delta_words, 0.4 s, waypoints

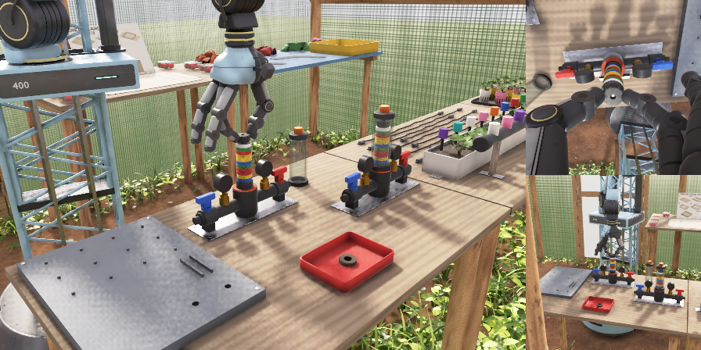R -49 274 936, -1 100 0, -82 0 -57, 21, tips 0 -24 175, 30 95 176, 0 21 178, -30 95 175. Camera 459, -1 37 93, 100 2 0

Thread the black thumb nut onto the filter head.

R right 1 cw 45 close 15t500513495i500500500m500479492r500500500
